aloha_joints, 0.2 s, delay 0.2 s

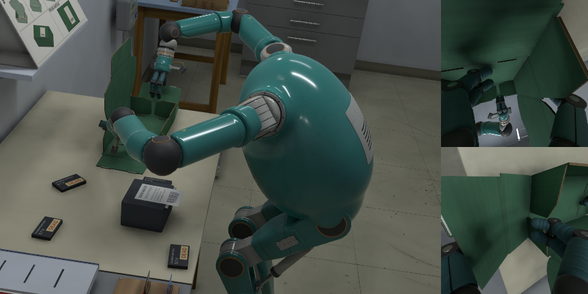R joints 106 85 -70 112 113 -66 -46, 494 -176 48, -1 44 -90, -7 90 44, 54, tips 0 -38 131, 12 32 131, -12 32 131. L joints 82 85 -56 121 -78 30 48, 519 111 37, 30 -74 -60, 95 16 27, 72, tips 0 45 145, 12 -44 146, -12 -44 147. Torso joints 293. Base. Camera -105 1819 972, 15 -87 -46, -97 -23 11
[1.428, 1.485, -0.973, 2.106, -1.356, 0.530, 0.831, 0.57, 0.000, 0.045, 0.145, 0.012, -0.044, 0.146, -0.012, -0.044, 0.147, 1.855, 1.484, -1.220, 1.953, 1.975, -1.153, -0.806, 0.42, 0.000, -0.038, 0.131, 0.012, 0.032, 0.131, -0.012, 0.032, 0.131, 0.293, 0.000, 0.000, 0.000]

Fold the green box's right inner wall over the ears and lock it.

[1.417, 1.477, -0.993, 2.105, -1.408, 0.510, 0.844, 0.61, 0.000, 0.044, 0.145, 0.012, -0.054, 0.147, -0.012, -0.044, 0.147, 1.896, 1.473, -1.159, 1.941, 2.156, -1.103, -0.824, 0.53, 0.000, -0.041, 0.142, 0.012, 0.041, 0.143, -0.012, 0.041, 0.143, 0.293, 0.000, 0.000, 0.001]
